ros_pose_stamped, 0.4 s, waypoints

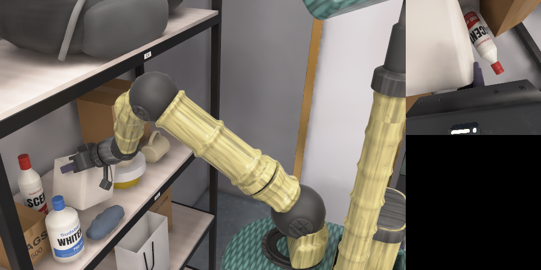R 728 -11 1247, 86 16 -48, 0 95 32, 4. Camera -38 691 1887, 37 -79 -48, -91 -42 0
pose: {position: {x: 0.7279, y: -0.0109, z: 1.2473}, orientation: {x: 0.082, y: 0.856, z: 0.140, w: 0.490}}
gripper: {position: 0.0037}

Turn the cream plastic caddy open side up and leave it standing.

pose: {position: {x: 0.7278, y: -0.0025, z: 1.2040}, orientation: {x: 0.012, y: 0.867, z: 0.016, w: 0.498}}
gripper: {position: 0.0000}
